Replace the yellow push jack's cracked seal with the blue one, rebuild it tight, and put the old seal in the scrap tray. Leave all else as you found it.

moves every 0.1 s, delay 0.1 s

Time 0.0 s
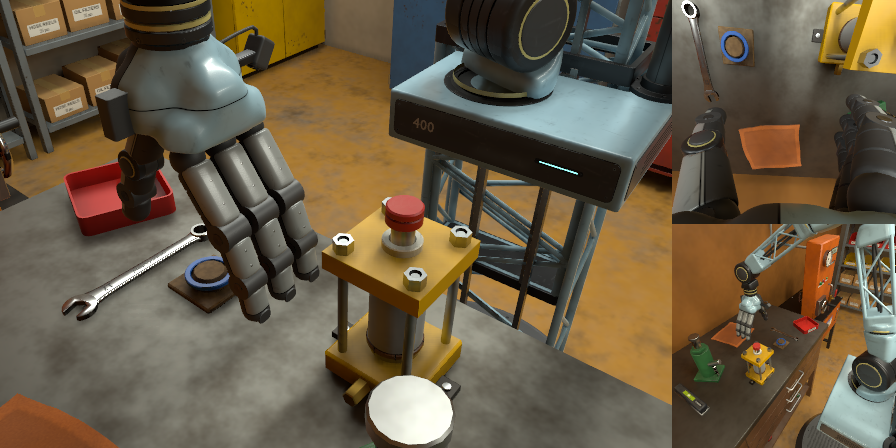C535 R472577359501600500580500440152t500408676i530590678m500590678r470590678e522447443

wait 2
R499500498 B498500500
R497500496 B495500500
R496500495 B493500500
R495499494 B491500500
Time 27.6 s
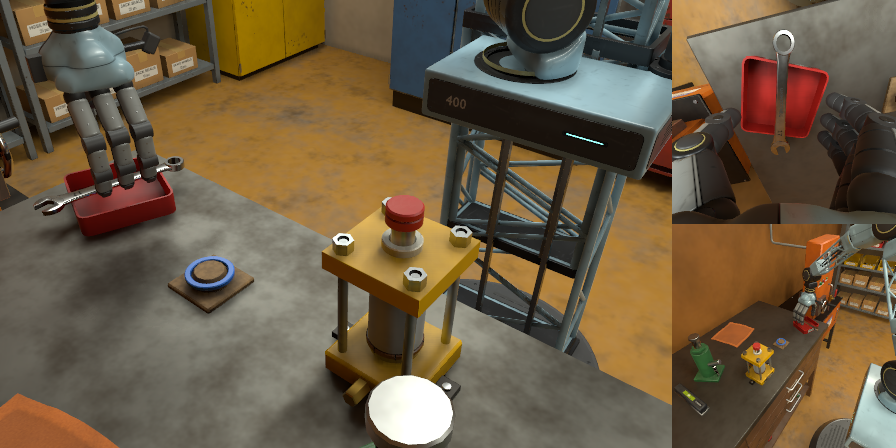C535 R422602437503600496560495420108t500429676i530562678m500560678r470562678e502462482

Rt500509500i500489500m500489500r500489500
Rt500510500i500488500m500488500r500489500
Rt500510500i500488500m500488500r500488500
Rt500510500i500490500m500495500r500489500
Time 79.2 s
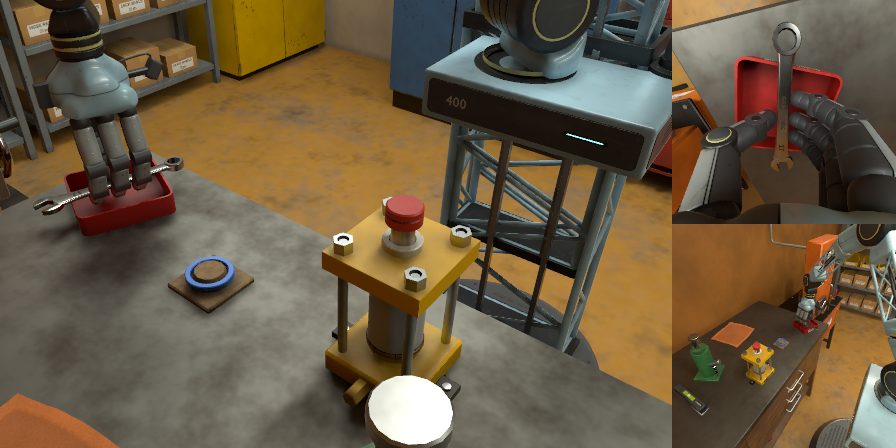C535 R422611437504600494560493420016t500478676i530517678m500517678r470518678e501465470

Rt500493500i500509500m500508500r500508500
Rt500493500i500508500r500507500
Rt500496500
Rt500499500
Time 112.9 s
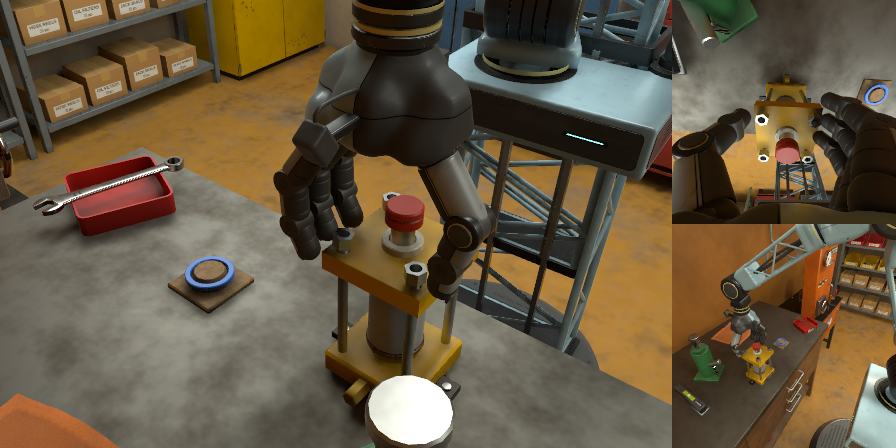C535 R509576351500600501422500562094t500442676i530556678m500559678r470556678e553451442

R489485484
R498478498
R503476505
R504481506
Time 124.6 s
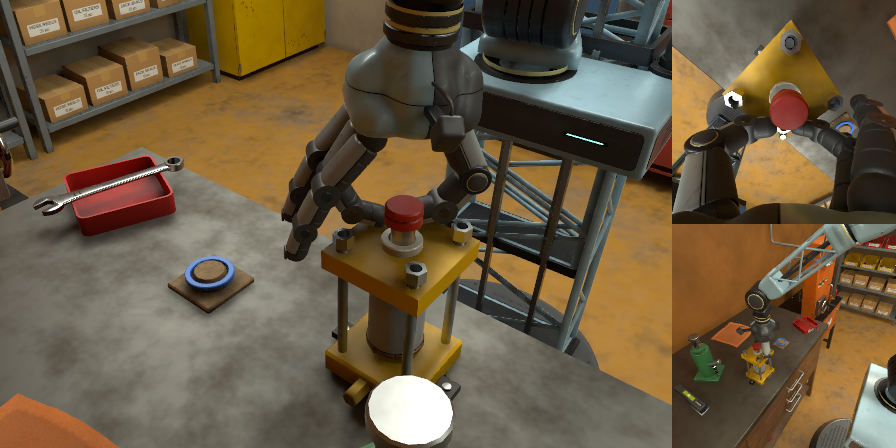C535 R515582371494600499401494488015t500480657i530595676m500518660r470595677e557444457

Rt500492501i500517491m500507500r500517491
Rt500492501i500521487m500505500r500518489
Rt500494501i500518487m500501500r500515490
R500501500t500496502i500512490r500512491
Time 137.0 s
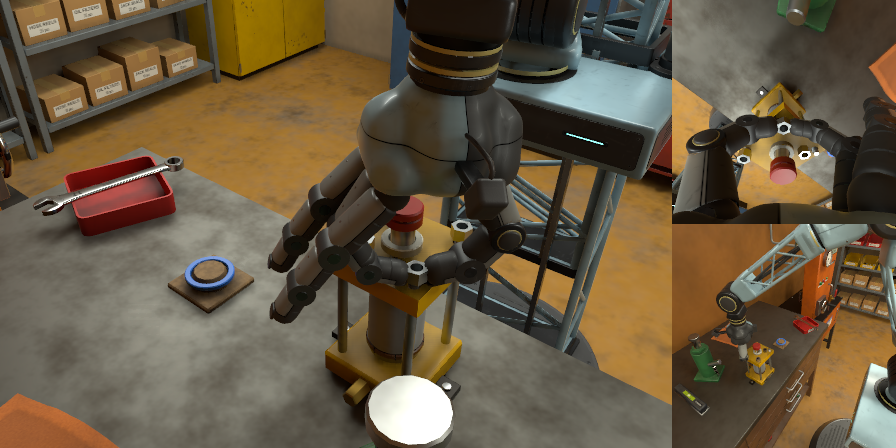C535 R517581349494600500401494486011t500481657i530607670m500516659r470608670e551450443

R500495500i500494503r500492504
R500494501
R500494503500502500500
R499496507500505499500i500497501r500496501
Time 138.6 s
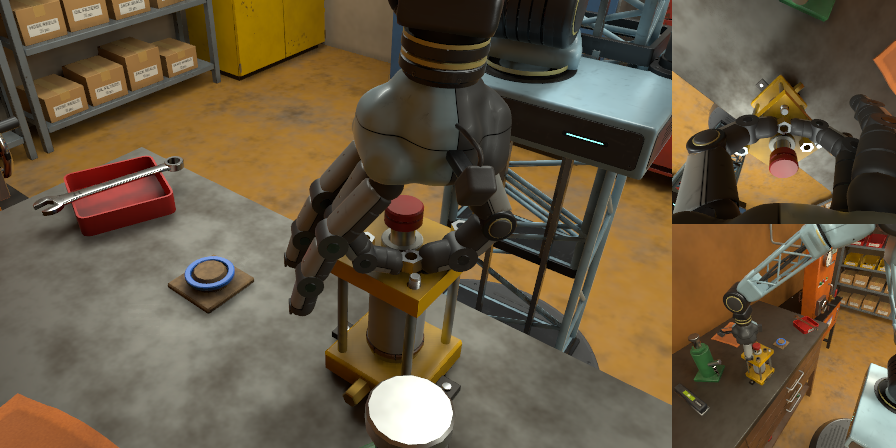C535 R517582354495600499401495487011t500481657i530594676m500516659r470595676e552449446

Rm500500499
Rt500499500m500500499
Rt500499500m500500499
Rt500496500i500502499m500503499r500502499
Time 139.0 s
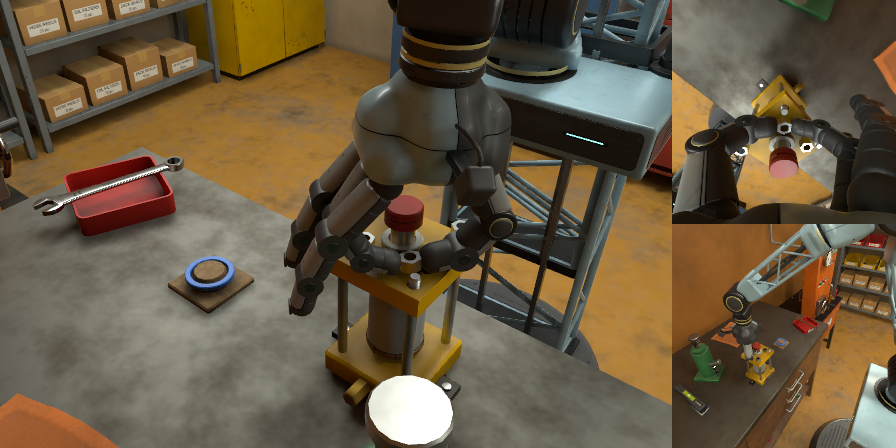C535 R517582354495600499401495487014t500480656i530594676m500518660r470595676e552449446

Rt500493501i500511495m500506500r500511494
Rt500492501i500520489m500506500r500519489
Rt500492502m500503501r500520488
Ri500515490r500517488
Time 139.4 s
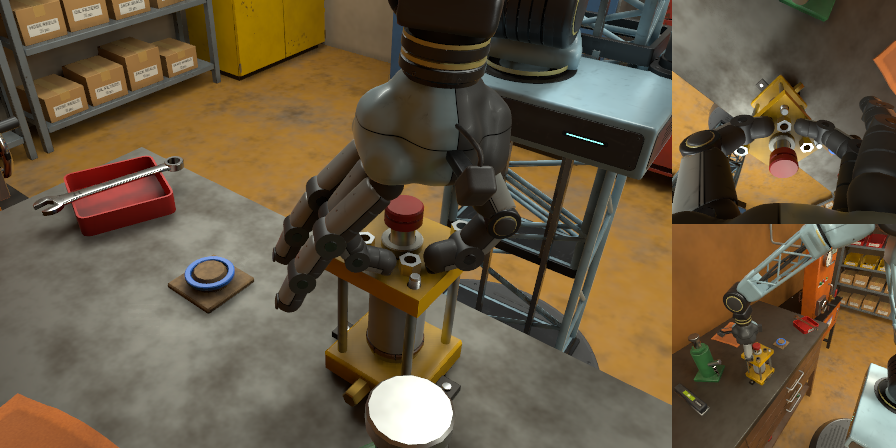C535 R517582354495600499401495487025t500475656i530608669m500523660r470608669e552449446

Rt500495502i500511492r500511492
R500500500t500496502i500510493r500508494
R501493501500498500500t500497503i500506495
R501486501500494500500
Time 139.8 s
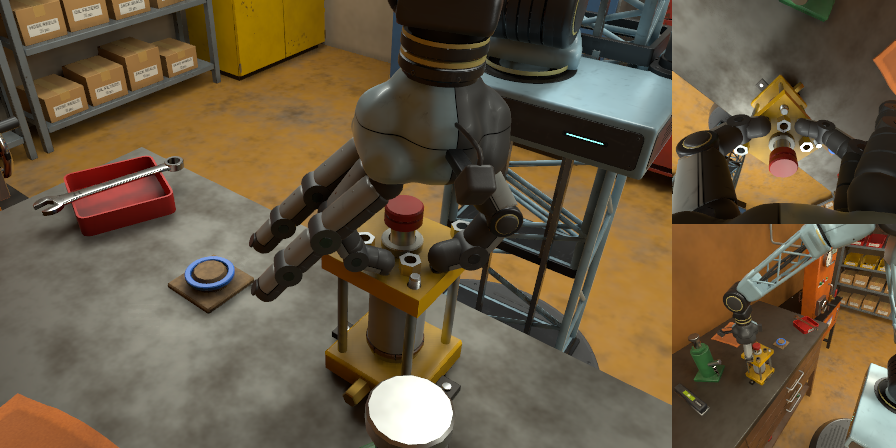C535 R517582354495600499401495487029t500471657i530623658m500524660r470624658e552449446

R502481502500484501500t500502501i500501499
R504482503500473501500t500504499i500504497
R506486506500465500500
R508489507500460500500t500503499i500502498
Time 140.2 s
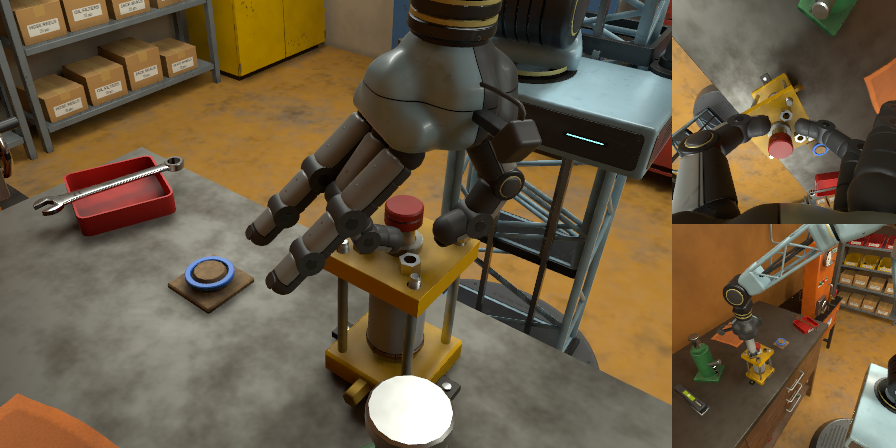C535 R518575355494600498408494461028t500472659i530624658m500524660r470624657e553447451

R509494508500458500500
R510497508500458500500
R510499509500458499500
R510500508499458499500
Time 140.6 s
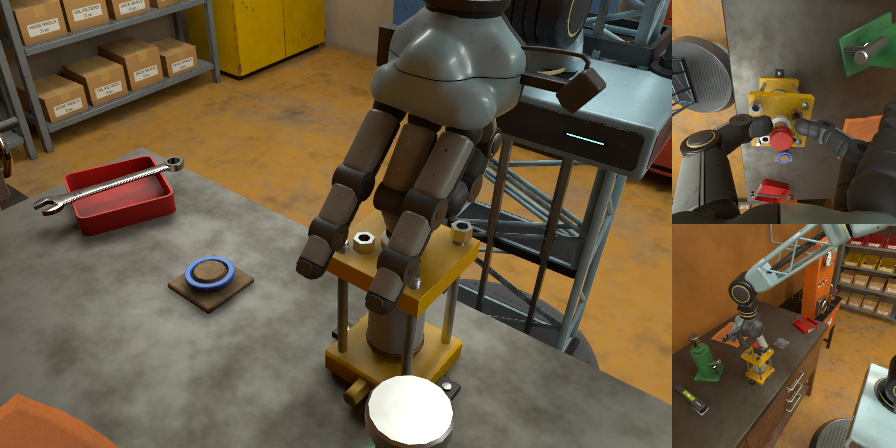C535 R522572358497600495446494416026t500474658i530625657m500524660r470624657e553445457

R510502508499458500500
R510503508500458500500
R510504508500458500500
R509504507500459500500
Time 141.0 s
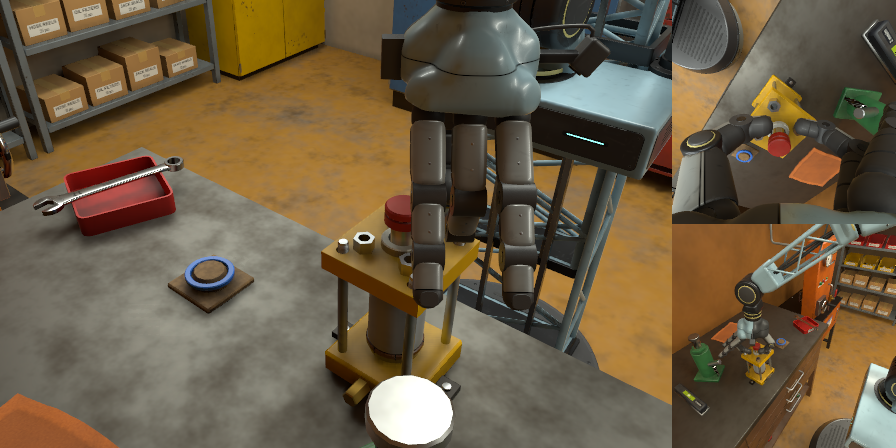C535 R526573361501600493504493400026t500474658i530625657m500524660r470624657e553444461

R507503506500463500500
R505503504500468500500
R503502503500476500500
R502501502500484500500
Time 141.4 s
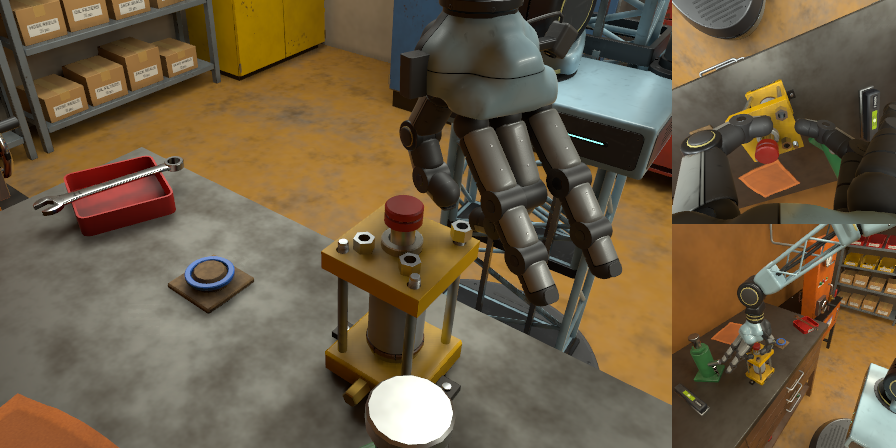C535 R529574364504600494551493415026t500474658i530625657m500524660r470624657e551444463

R502500501500491500500
hold
R500500500500499500500
hold
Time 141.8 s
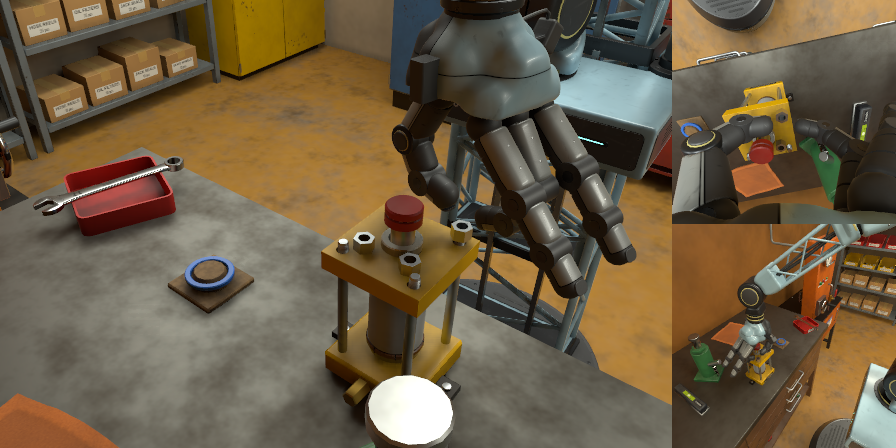C535 R529575364505600494561492421026t500474658i530625657m500524660r470624657e551444463

hold
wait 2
R499507501
R498513501
R498514500
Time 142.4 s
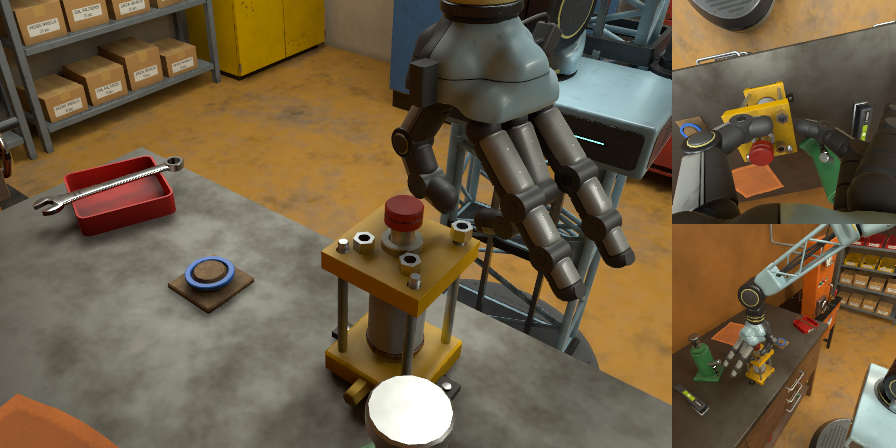C535 R529576364505600495561493421026t500474658i530625657m500524660r470624657e550444462

R499511499
R500507500
R500505500t500501500m500498500
R500503500t500504500m500495500
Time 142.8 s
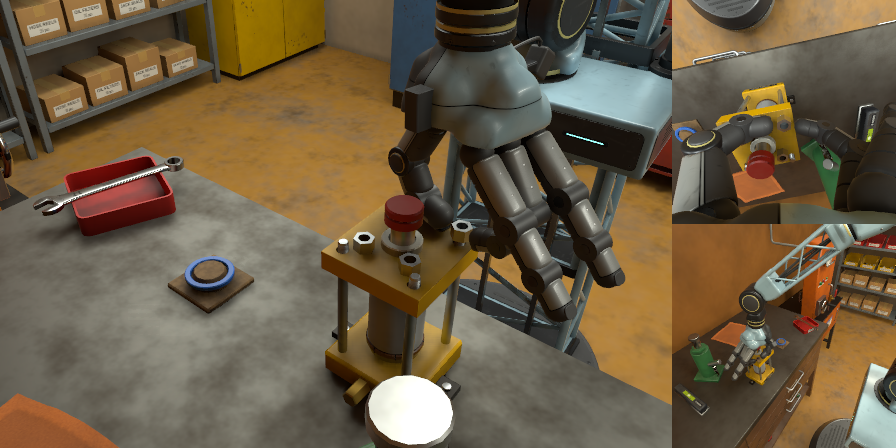C535 R529580364505600495561493421026t500474658i530625657m500523660r470624657e548445460

Rt500508500m500491500
Rt500510500m500495500
Rt500504500m500495500
Rt500499499i500499501m500497498
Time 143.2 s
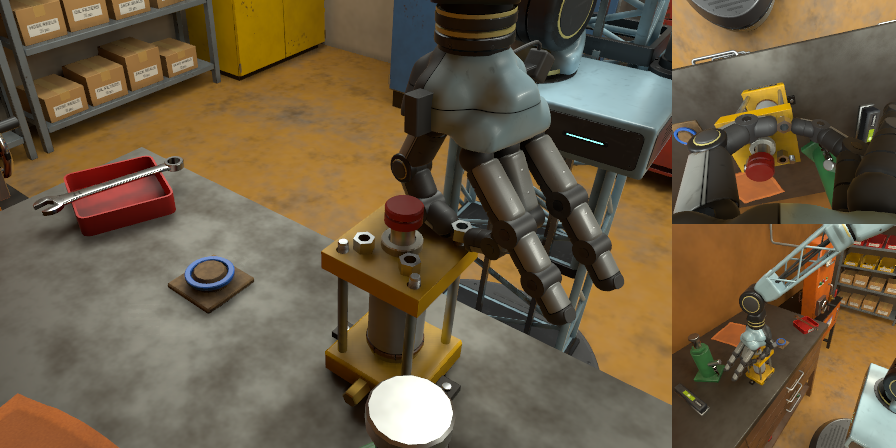C535 R529581364505600494561493421014t500481659i530625657m500518661r470624657e548445460

Rt500501496i500495505m500489494r500497502
Rt500506495i500493506m500484491r500494505
Rt500508495i500493506m500483491r500493506
Rt500509496i500492506r500492506
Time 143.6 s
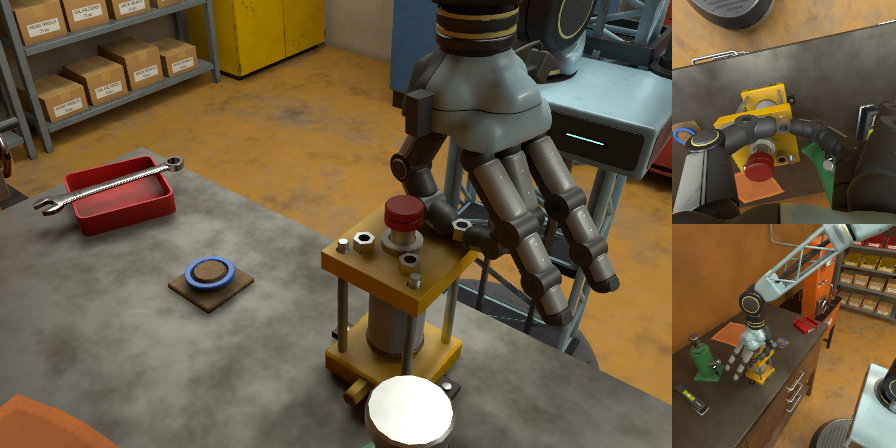C535 R529581364505600494561493421012t500480657i530620661m500515659r470620661e548445460

Ri500492506m500484492r500492506
Rt500509496i500492506r500492506
R500500501500498499500i500492505r500492505
R500500501500493499500i500492505r500492505e494501501
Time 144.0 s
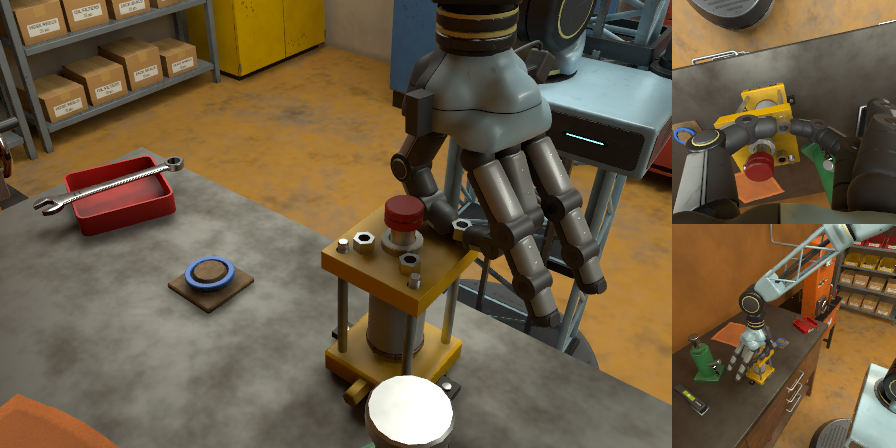C535 R529581364505600495561493421011t500481657i530611668m500515659r470611668e548445460

R500499501500488500500
R500497501500490500500i500494503r500494503
R500494501500496500500
R499493501500501500500i500495502r500495503
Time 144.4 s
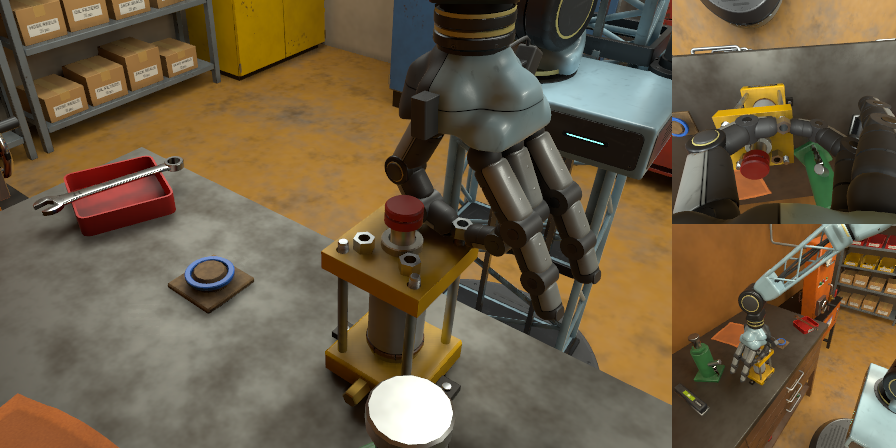C535 R529581364507600496571492430011t500481657i530602673m500515660r470603673e546446460

R499494500500505500500i500495502r500495502
R498496499500510500500i500495502
R496498499500517500500
R494499500500524500500r500498501
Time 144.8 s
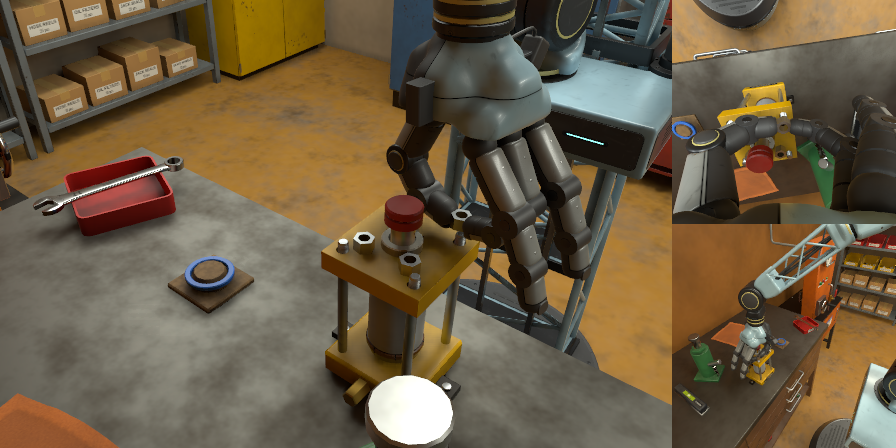C535 R529578364506600495563492423011t500481657i530596675m500515660r470597675e547445461

R494499500500528500500
R493500499500528500500
R493502499500526500500
R493504499500520500500
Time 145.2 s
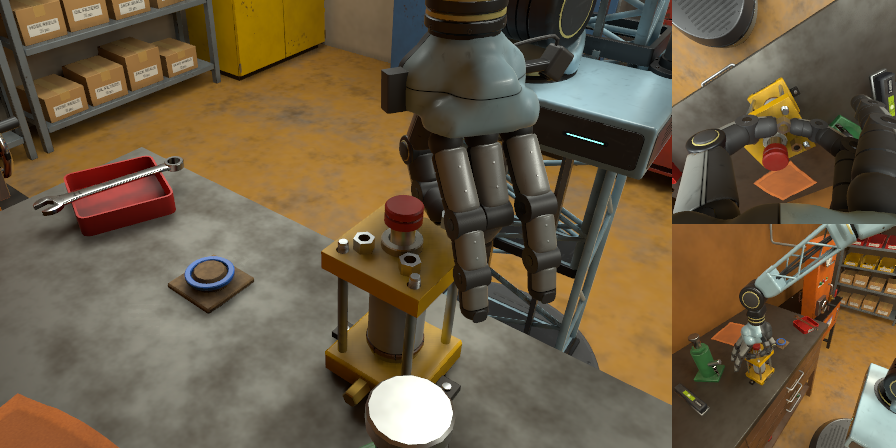C535 R526578364504600493529493405011t500481657i530595676m500515660r470595676e550445461

R495504500500514500500
R498505500500507500500
R499507500
R500506500
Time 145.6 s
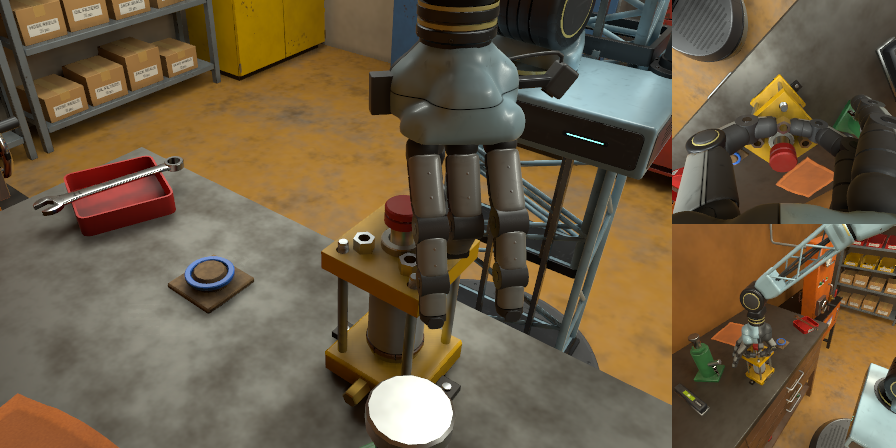C535 R524580363502600493512493401011t500481657i530595676m500515660r470595676e550445459

R500504500
R500502500
hold
hold
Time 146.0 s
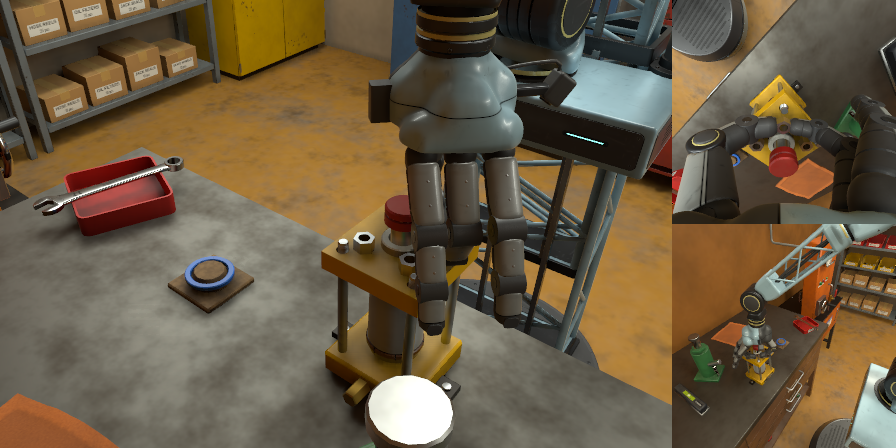C535 R524582363502600493513493401011t500481657i530595676m500515660r470595676e549445459

Rt500504498m500491496
Rt500500501m500499500
Rt500499500m500501500
hold
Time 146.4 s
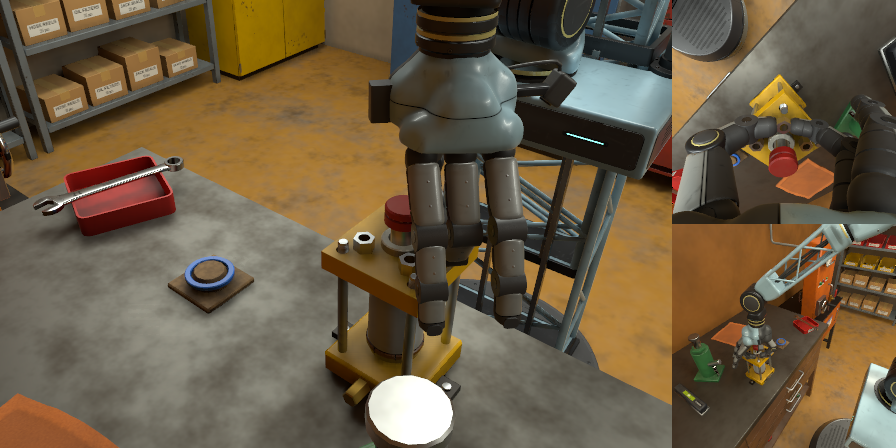C535 R524582363502600493513493401013t500481657i530595676m500517661r470595676e549445458

Rt500498500
Rm500500499
Rt500494501i500502499m500504499r500502499
Rt500492501i500514492m500507499r500515492
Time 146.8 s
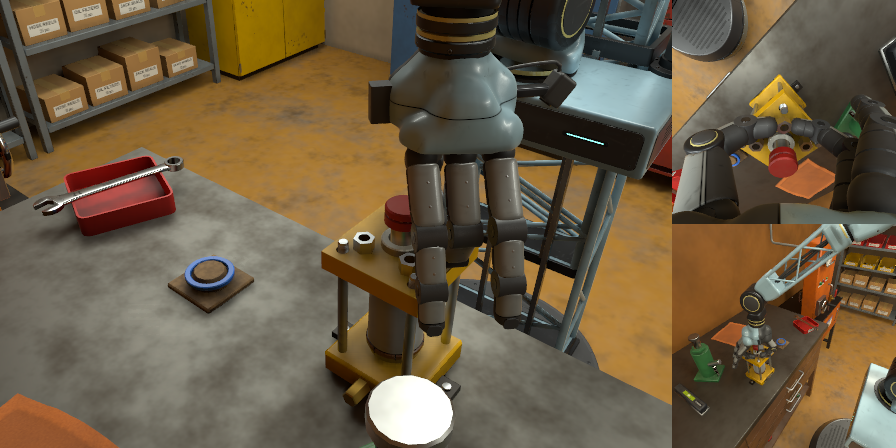C535 R524582363502600493513493401015t500480656i530595676m500518660r470595676e549445458

Rt500491502i500517491r500519489
Rt500492502i500516490m500503500r500522486
R500501501500501500500t500493503i500514490r500515489
Ri500512491r500510492
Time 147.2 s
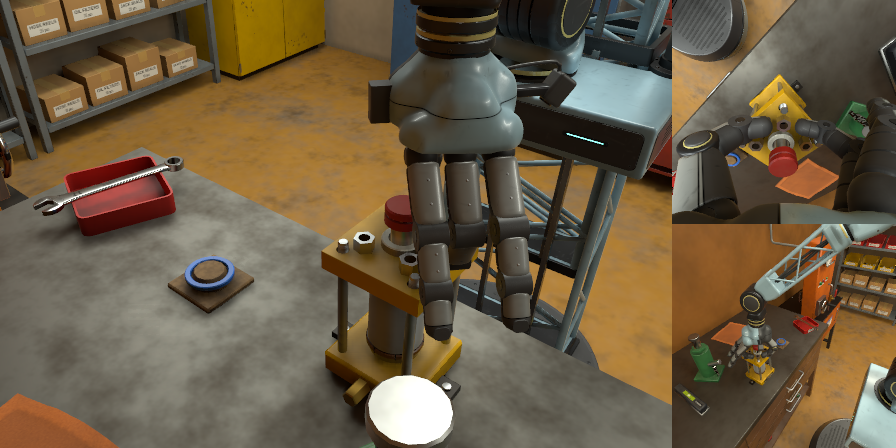C535 R524582363502600493513493401028t500473656i530613666m500524659r470617664e549445458

R500501500500500500500r500504496
Ri500505496r500505496
R500498500t500497503
R500490501t500498503r500505496
